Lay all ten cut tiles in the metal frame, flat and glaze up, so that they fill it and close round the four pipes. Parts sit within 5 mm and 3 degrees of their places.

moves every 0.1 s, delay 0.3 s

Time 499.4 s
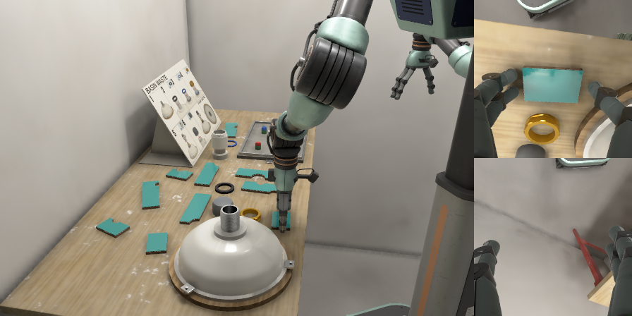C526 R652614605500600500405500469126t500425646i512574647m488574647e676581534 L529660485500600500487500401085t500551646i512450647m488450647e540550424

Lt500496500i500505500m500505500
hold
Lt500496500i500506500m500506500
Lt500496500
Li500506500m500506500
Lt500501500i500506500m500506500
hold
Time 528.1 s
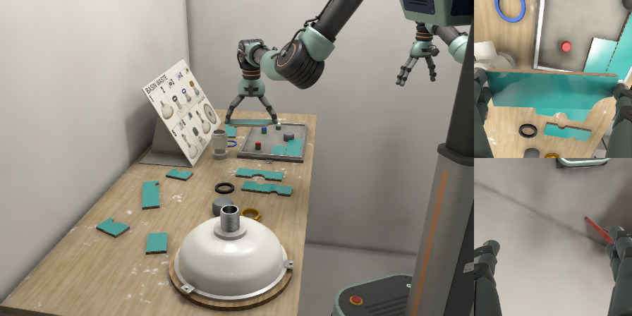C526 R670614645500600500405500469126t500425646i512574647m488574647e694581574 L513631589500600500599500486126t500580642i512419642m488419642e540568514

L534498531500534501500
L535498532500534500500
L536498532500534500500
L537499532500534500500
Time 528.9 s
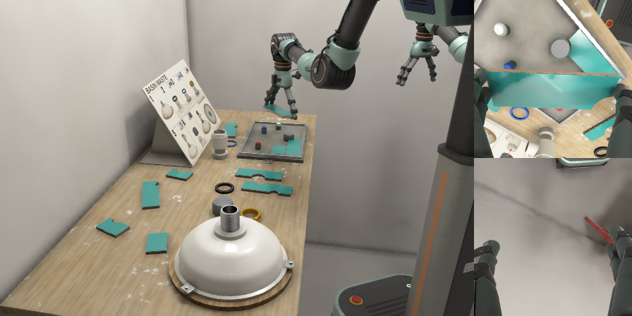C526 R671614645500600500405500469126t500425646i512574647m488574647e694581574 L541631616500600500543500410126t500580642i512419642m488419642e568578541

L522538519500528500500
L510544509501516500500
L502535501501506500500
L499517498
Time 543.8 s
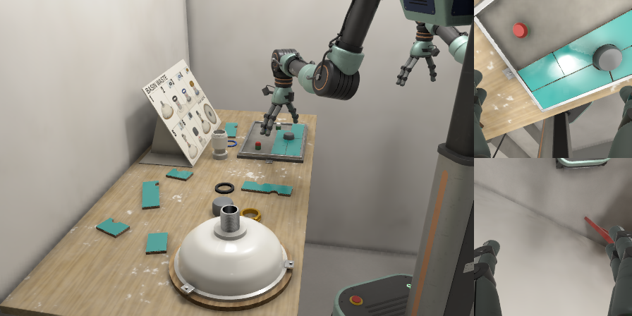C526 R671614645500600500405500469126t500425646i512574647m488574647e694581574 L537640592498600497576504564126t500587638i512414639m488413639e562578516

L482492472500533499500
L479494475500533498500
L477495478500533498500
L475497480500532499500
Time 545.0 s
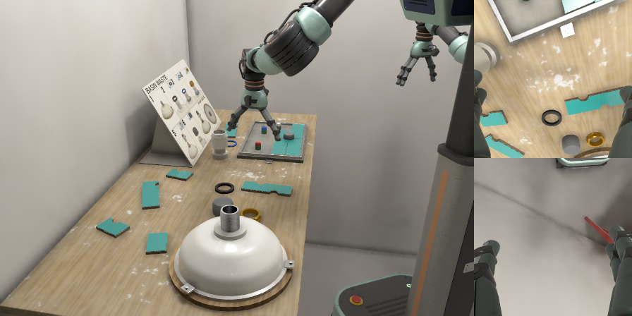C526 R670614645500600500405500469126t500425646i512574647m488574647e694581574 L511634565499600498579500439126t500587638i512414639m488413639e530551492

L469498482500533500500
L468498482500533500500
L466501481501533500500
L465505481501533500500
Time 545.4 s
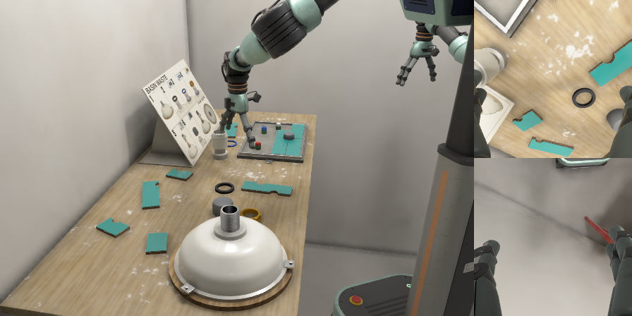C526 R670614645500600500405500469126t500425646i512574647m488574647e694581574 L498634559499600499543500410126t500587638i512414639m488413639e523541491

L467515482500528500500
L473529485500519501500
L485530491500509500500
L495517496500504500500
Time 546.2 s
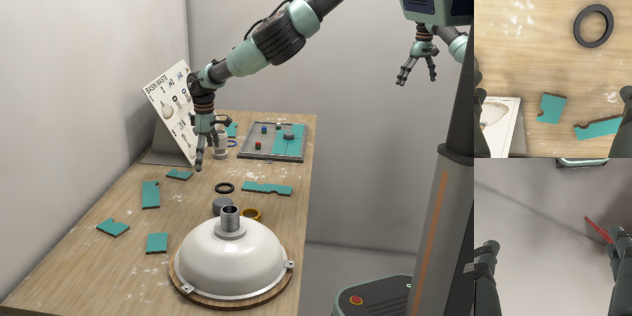C526 R670614645500600500405500469126t500425646i512574647m488574647e694581574 L476646547501600501479501402126t500587638i512414639m488413639e525548497

B500501501
B497507508
B491520521
B484535537
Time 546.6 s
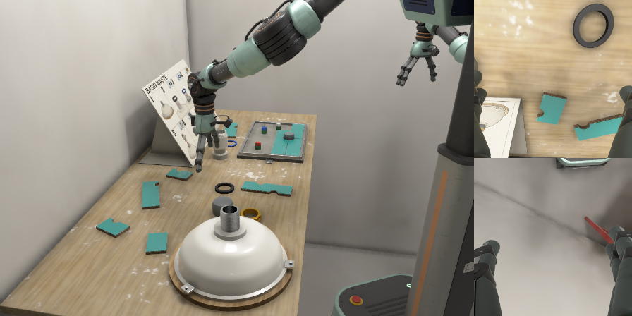C526 R671614645500600500405500469126t500425646i512574647m488574647e694581574 L476645547500600500479500402126t500587638i512414639m488413639e525548497

B478547550
B475553556
B473556560
B475552557
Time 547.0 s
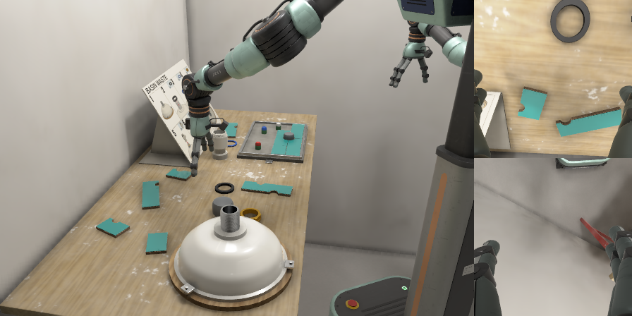C526 R655614641499600499407499462126t500425646i512574647m488574647e680581568 L468644528499600500486500401126t500587638i512414639m488413639e518548477

B478545551
B484534538
L505495503499500501500 B491520523
hold
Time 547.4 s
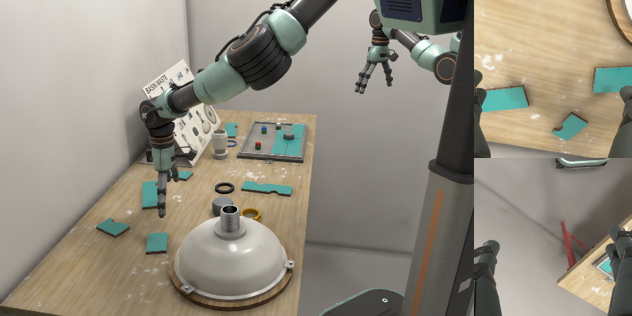C526 R620613623501600500414501449126t500425646i512574647m488574647e660581559 L452646484500600501501501400126t500587638i512414639m488413639e512547447

hold
hold
hold
hold
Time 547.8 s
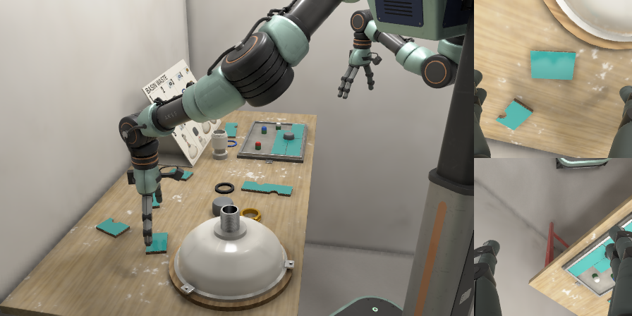C526 R605613613500600500418501442126t500425646i512574647m488574647e650581553 L448646462500600501509501400126t500587638i512414639m488413639e510547429

hold
L500500498
hold
hold
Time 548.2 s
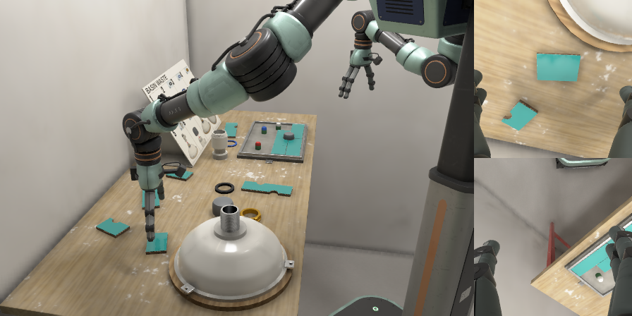C526 R606614615500600500418500443126t500425646i512574647m488574647e650581553 L449645464500600500509500400126t500587638i512414639m488413639e510548430

hold
L503505498t500499501i500503502m500503502
L504511496500499500500t500490506i500512507m500511507
L504509497t500489507i500513507m500512507
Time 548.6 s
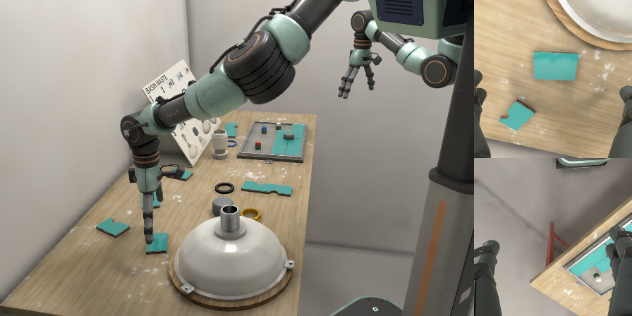C526 R606614614500600500418500443126t500425646i512574647m488574647e650581553 L449645463500600500509500400126t500587638i512414639m488413639e510548430

L502503499t500489506i500512505m500512505
Lt500491503i500511502m500512502
Lt500493501i500512501m500510501
Lt500495500i500513500m500513500
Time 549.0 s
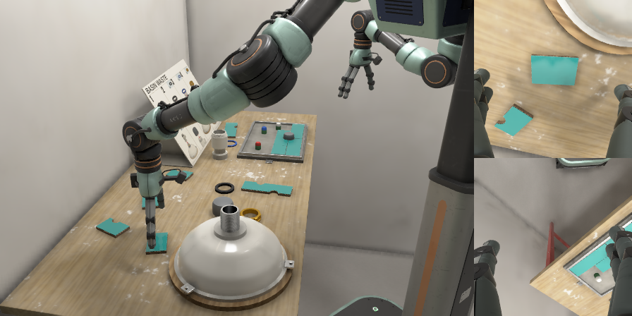C526 R606614614500600500418500443126t500425646i512574647m488574647e650581553 L450649462500600500510500400126t500580642i512422644m488421644e511550431

Lt500495500i500512500m500513500
L501498498t500490500i500512500m500512500
Lt500489500i500505500m500506500
Lt500490500i500505500m500505500
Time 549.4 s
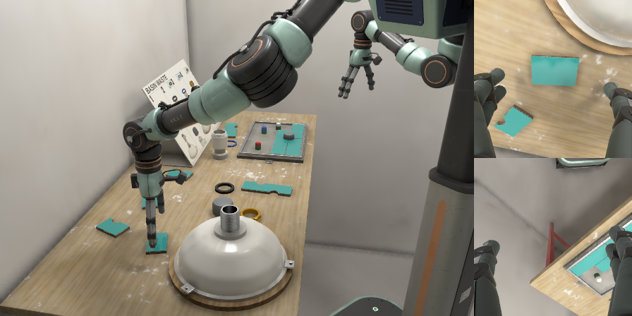C526 R606614614500600500418500443126t500425646i512574647m488574647e650581553 L450649463500600500510500400114t500570645i512440647m488438646e511550431

Lt500491500
Lt500501500
Lt500498501i500506501m500506501
Lt500497500i500501500m500501500
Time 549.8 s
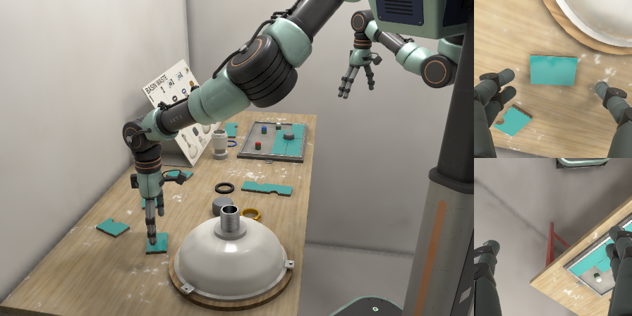C526 R606614614500600500418500443126t500425646i512574647m488574647e650581553 L450649462500600500510500400093t500558646i512448646m488448646e511550431

L501506500t500496500i500502500m500502500
L500520499t500491500i500504500m500504500
L501528499t500498500i500498500m500498500
L501527500
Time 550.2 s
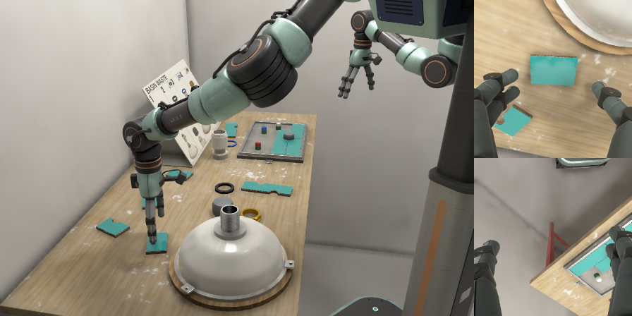C526 R606614614500600500418500443126t500425646i512574647m488574647e650581553 L450649462500600500509500400086t500554646i512451647m488451647e511551432

L501518500
L502508500
hold
hold
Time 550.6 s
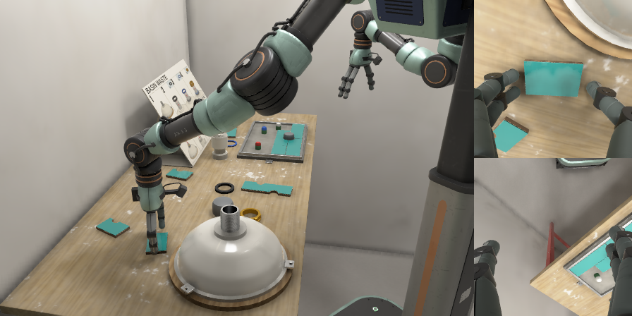C526 R606614614500600500418500443126t500425646i512574647m488574647e650581553 L449660462500600500510500400084t500551646i512450647m488450647e513558441

Li500499500
Lt500495500i500505500m500505500
hold
Li500505500m500505500
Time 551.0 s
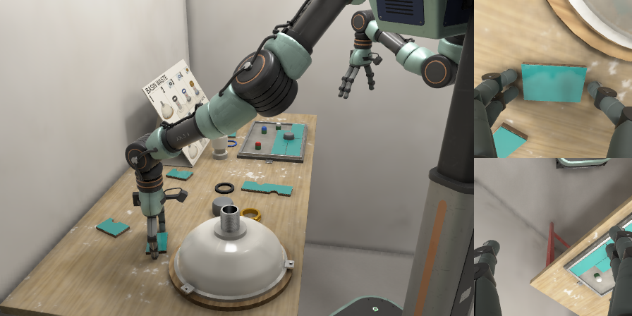C526 R606614614500600500418500443126t500425646i512574647m488574647e650581553 L449660462500600501509501400085t500551646i512450647m488449647e513558441

Li500506500m500505500
Lm500505500
Lt500502499i500506500m500506500
Li500506500
Lt500502500m500506500
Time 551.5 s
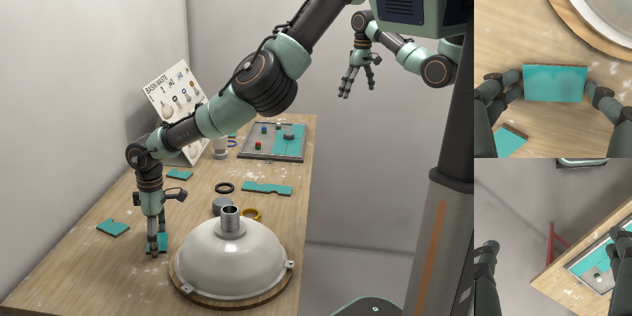C526 R606614614500600500418500443126t500425646i512574647m488574647e650581553 L449660462500600500509500400077t500548646i512454646m488453646e513558441

Li500505500
Li500505500m500505500
Li500505500m500505500
Li500505501
Li500505501m500505501
Lm500505501
Li500505500m500499500
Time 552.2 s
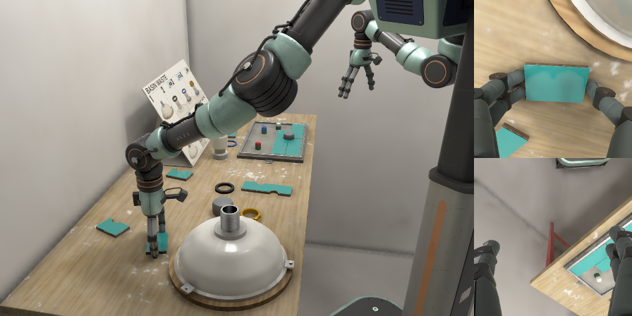C526 R606614614500600500418500443126t500425646i512574647m488574647e650581553 L449661463500600501509501400073t500550646i512459646m488460646e513558441

Lt500495500i500501500m500502500
Lt500489499i500505499m500506499
Lt500484499i500509499m500511499
L501491498i500511499m500513498
L501474498t500486499i500512498m500514498
L502458508
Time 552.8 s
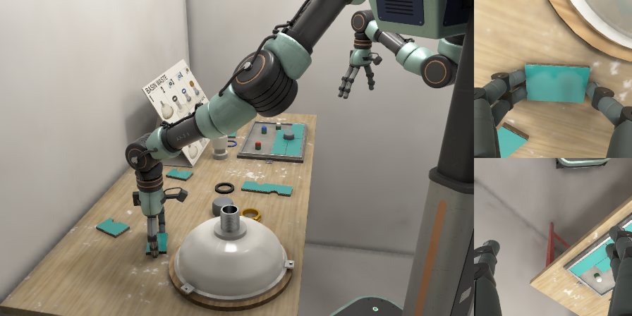C526 R606614614500600500418500443126t500425646i512574647m488574647e650581553 L449660463500600501509501400069t500547645i512460646m488461646e513558441

L508450522
L514457538i500511499
L517471552
L518483559500500499500
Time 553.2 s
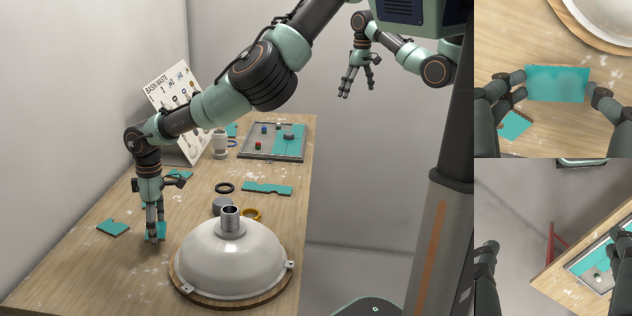C526 R606614614500600500418500443126t500425646i512574647m488574647e650581553 L450649464499600500509500400068t500547645i512461646m488462646e512553434

L517487561
L518488561
L519488561
L519487561
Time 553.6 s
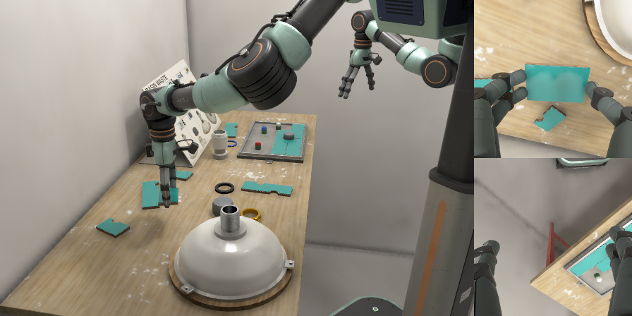C526 R606614614500600500418500443126t500425646i512574647m488574647e650581553 L456638486500600500509500400068t500547645i512461646m488462646e511552434

L518488560
L519488562
L518488560
L518487560
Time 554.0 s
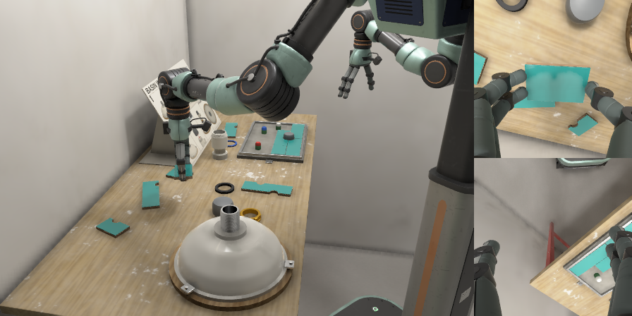C526 R606614614500600500418500443126t500425646i512574647m488574647e650581553 L463634511500600500509500400068t500547645i512461646m488462646e515564450

L518488560
L519488560
L517489555
L513491540
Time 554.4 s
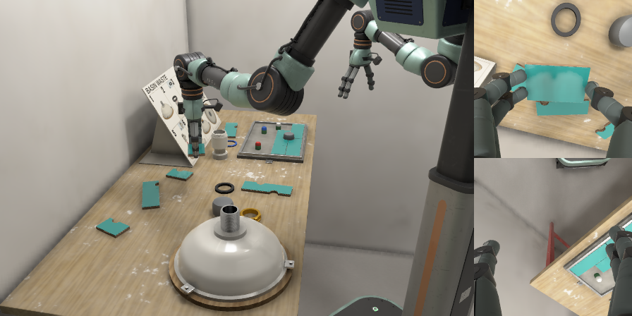C526 R606614614500600500418500443126t500425646i512574647m488574647e650581553 L470629536500600500509500400068t500547645i512461646m488462646e521572473

L507494520500501500500
hold
hold
hold
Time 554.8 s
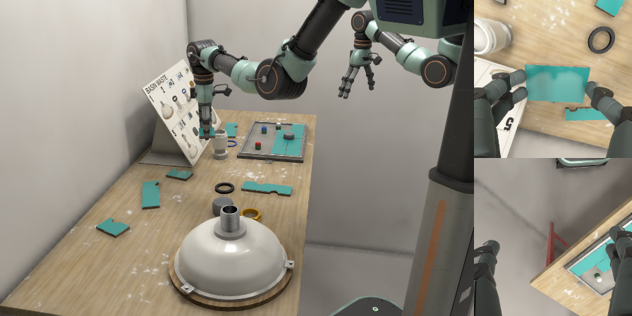C526 R606614615500600500418500443126t500425646i512574647m488574647e650581553 L476626557500600499509499400068t500547645i512461646m488462646e526571494

hold
L501500499
L500500499
hold
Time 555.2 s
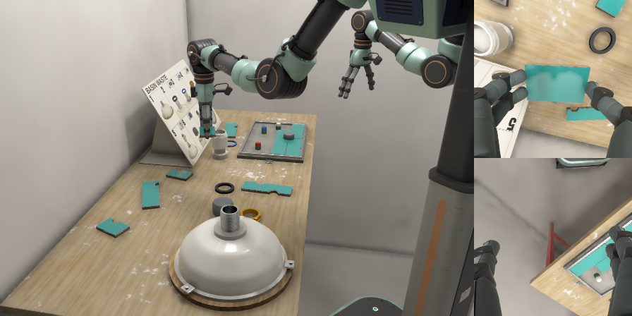C526 R606614614500600500418500443126t500425646i512574647m488574647e650581553 L476625557501600500509500400068t500547645i512461646m488462646e526570495

hold
hold
B502498498
B508491491
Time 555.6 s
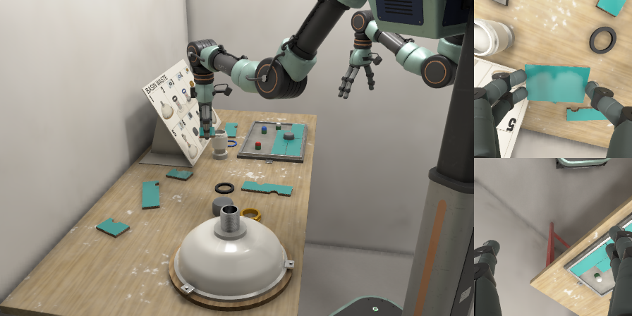C526 R606614614500600500418500443126t500425646i512574647m488574647e650581553 L476626557501600499509499400068t500547645i512461646m488462646e526570495

B517480481
B526469472
B533459464
L504499507499500501500 B537454459
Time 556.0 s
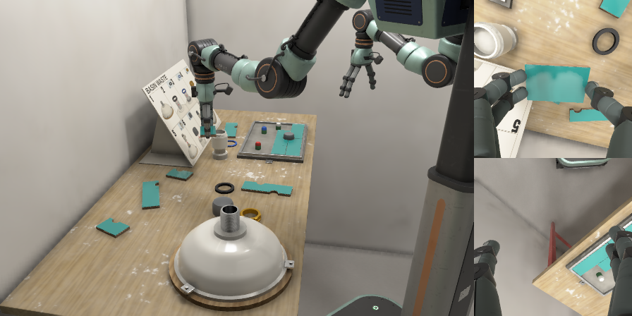C526 R608613616500600500417501444126t500425646i512574647m488574647e651581554 L477626560501600500507500400068t500547645i512461646m488462646e526570498

B540450455
B540450455
B539451456
B535457460
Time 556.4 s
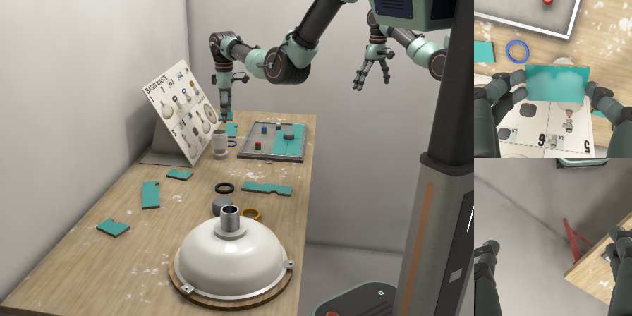C526 R629614640500600500412500453126t500425646i512574647m488574647e663581570 L492626599500600499496499400068t500547645i512461646m488462646e533570526

B530464466
B523472473
B515482483
hold
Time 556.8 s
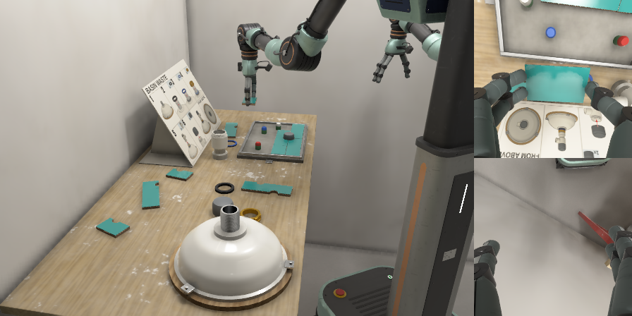C526 R654614661500600500407500464126t500425646i512574647m488574647e679581588 L514626637500600499484499401068t500547645i512461646m488462646e546570561

hold
hold
hold
hold
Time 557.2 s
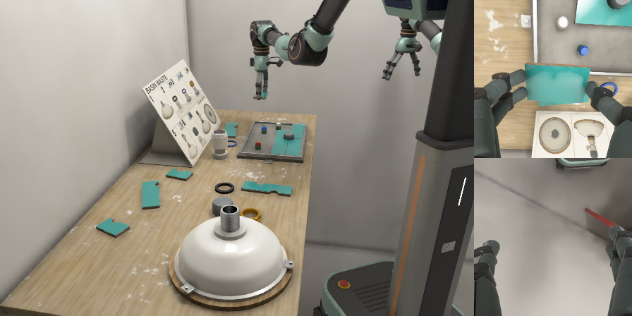C526 R664614667500600500405500468126t500425646i512574647m488574647e687581595 L522626649500600499480499402068t500547645i512461646m488462646e553571575

L503499503
hold
hold
hold
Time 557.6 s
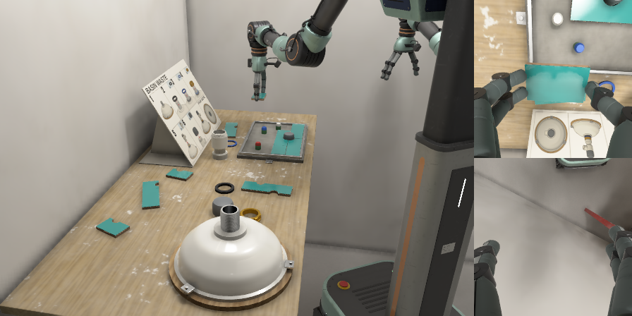C526 R663614667500600500405500468126t500425646i512574647m488574647e687581595 L521626648500600499480499402068t500547645i512461646m488462646e552570575

hold
hold
R501502500 L501502500
R501509500e500509501 L501508500e500508502
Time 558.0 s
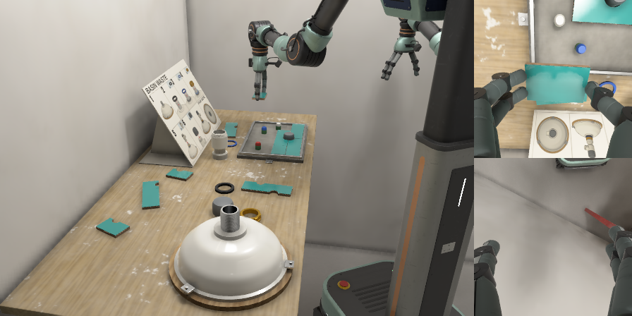C526 R663614666500600500405500468126t500425646i512574647m488574647e687581595 L521626648500600499480499402068t500547645i512461646m488462646e552570575

R501518499e500518501 L501517500e500517502
R500523499e500523501 L501522499e500523501
R500522499e500522501 L500522499e500521501
R500520499e499522502 L500519499e500521501
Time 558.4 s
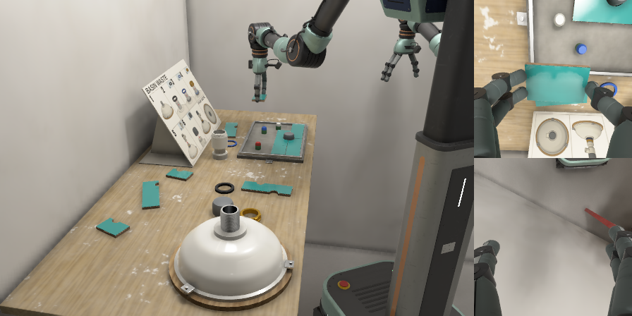C526 R663617667500600500405500468126t500425646i512574647m488574647e687582595 L521629648500600499480499402068t500547645i512461646m488462646e552571575

R501513499e499518502 L501512499e499517501
hold
hold
hold
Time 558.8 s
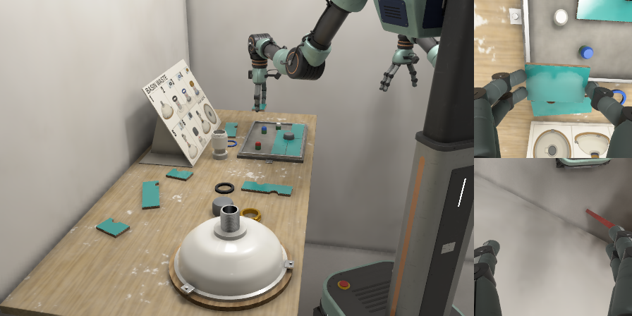C526 R663626667500600500405500468126t500425646i512574647m488574647e687593595 L521638648500600499480499402068t500547645i512461646m488462646e552583575

hold
hold
L502509501504500499500
L503519503507500497500
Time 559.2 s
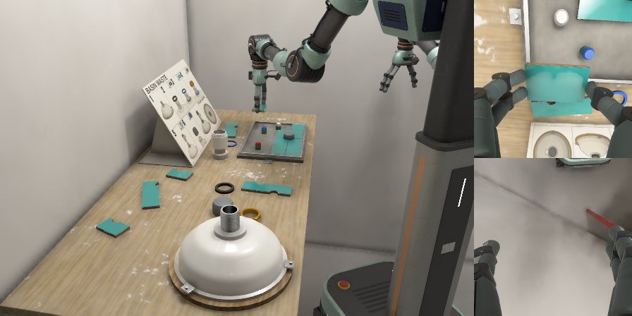C526 R663626667500600500405500468126t500425646i512574647m488574647e687593595 L521638648500600499480499402068t500547645i512461646m488462646e552583575

L503525502508500497500
L502522503507500498500
L502514501
L502504500502500499500
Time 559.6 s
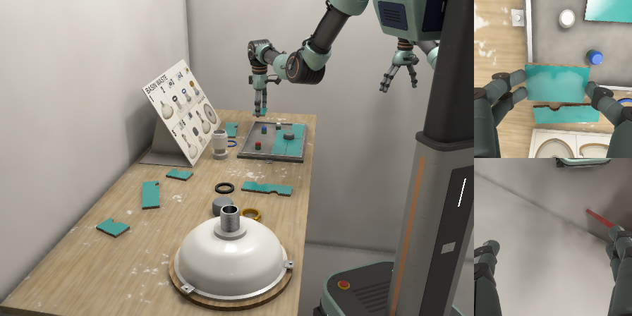C526 R663626667500600500405500468126t500425646i512574647m488574647e687593595 L522643649503600505480506402068t500547645i512461646m488462646e552584573

hold
hold
hold
hold
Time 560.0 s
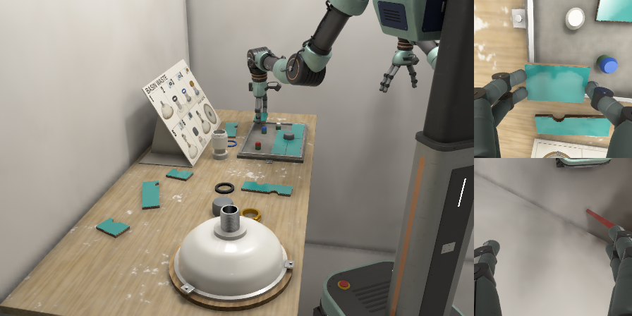C526 R663626667500600500405500468126t500425646i512574647m488574647e687593595 L523649650505599511480511403068t500547645i512461646m488462646e552585571

L500498500
hold
L501498500
hold
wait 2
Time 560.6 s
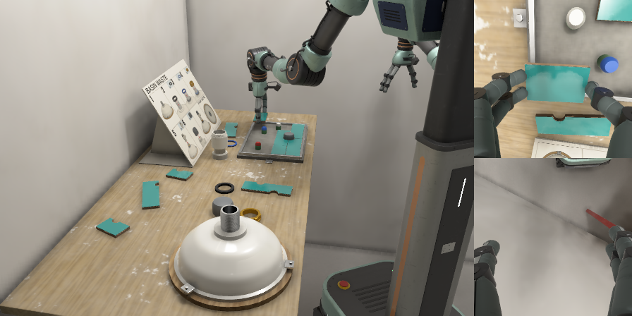C526 R663626667500600500405500468126t500425646i512574647m488574647e687593595 L523648650504599511480511403068t500547645i512461646m488462646e552585571

L499500497
L498501495
L498504496
L500506498
L501508499
L501509500
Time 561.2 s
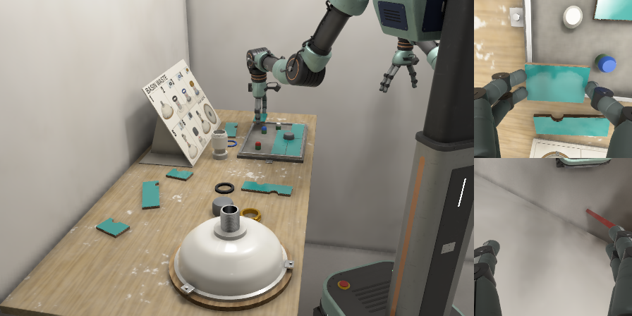C526 R663626667500600500405500468126t500425646i512574647m488574647e687593595 L522650649504599511480511403068t500547645i512461646m488462646e552585570

L501509500
L500507499
L500506499
L500505499
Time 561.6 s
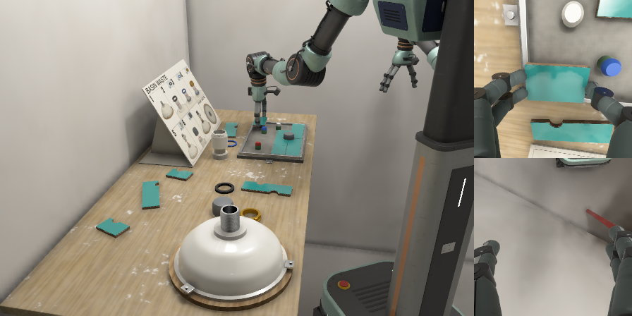C526 R663626667500600500405500468126t500425646i512574647m488574647e687593595 L522654649505599511480511403068t500547645i512461646m488462646e552585571

L501503499
hold
hold
L501500499t500489500i500508499m500510499
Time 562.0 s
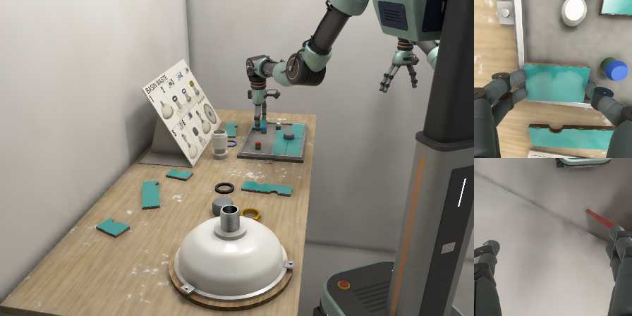C526 R663626667500600500405500468126t500425646i512574647m488574647e687593595 L522656649505599511480511403068t500547645i512461646m488462646e553584572

Lt500496500i500503500m500503500
Lt500501500i500499500m500499500
Lt500502500i500498500m500498500
Lt500503500i500497500m500497500
Lt500504500i500496500m500496500
Lt500508500i500490500m500489500
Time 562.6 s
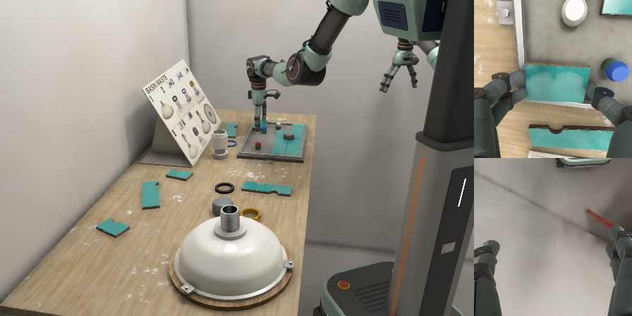C526 R663626667500600500405500468126t500425646i512574647m488574647e687593595 L522656649504599511480511403070t500548645i512461647m488461646e553584572

Lt500509500
Lt500508500m500493500
Lt500506500m500498500
L500497498
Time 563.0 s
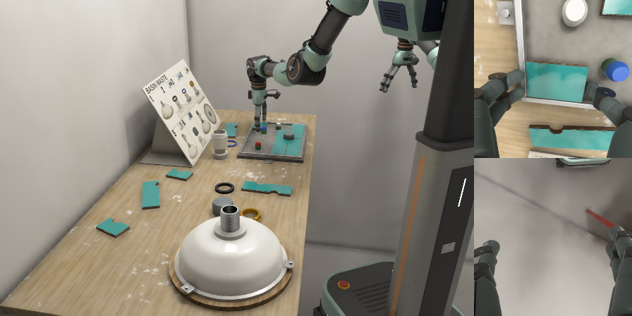C526 R663626667500600500405500468126t500425646i512574647m488574647e687593595 L522656650504599510480511403078t500551645i512456647m488456646e553584572

L500482495
L501465489t500498500
L503459472t500494500
L506465454500499500500t500493500
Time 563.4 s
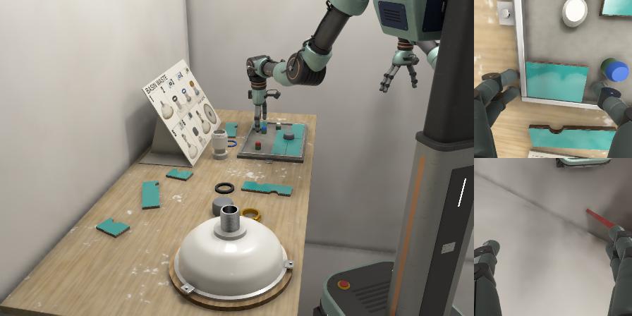C526 R663626667500600500405500468126t500425646i512574647m488574647e687593595 L522656649504599510480511403092t500558645i512450647m488449647e553584572

L506477441499494499500
L506487435498487499500
L507493432497478498500
L507494434496471498500
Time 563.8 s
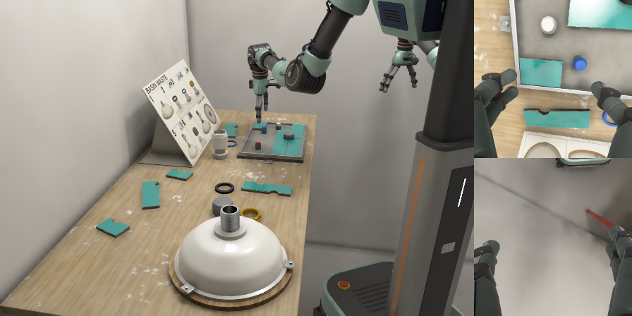C526 R663626667500600500405500468126t500425646i512574647m488574647e687593595 L523642639504599511481511403088t500554645i512450646m488449647e550588558

L506495436496467498500
L503496438496466498500
L496501441496466498500
L488507443496465499500
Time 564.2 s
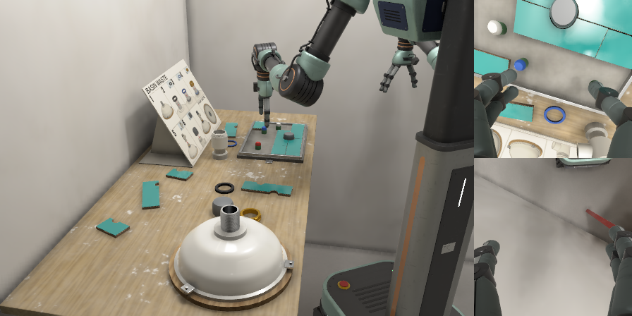C526 R663626667500600500405500468126t500425646i512574647m488574647e687593595 L526638609502600508515507401086t500552645i512450646m488449647e539581523

L479513448497465499500
L471518451497466499500
L465522451497466500500
L464523453498470501500
